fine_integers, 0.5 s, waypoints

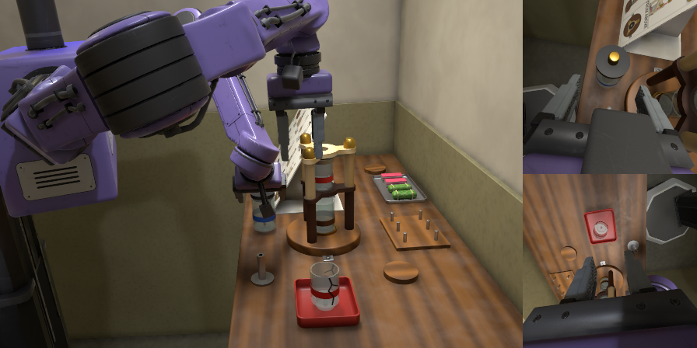R 423 -260 312, 0 0 -100, -96 28 0, 42. L 428 16 124, 22 67 -71, 95 -31 0, 84. Camera 173 -906 541, 25 90 -36, 95 -29 -7
42300,-26016,31232,-18886,25094,12,4235,42797,1648,12403,-20654,-14940,-8531,8390

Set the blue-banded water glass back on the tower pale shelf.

42307,-26019,31227,-18883,25100,10,4235,44752,7308,6353,-20649,-14952,-8529,8390
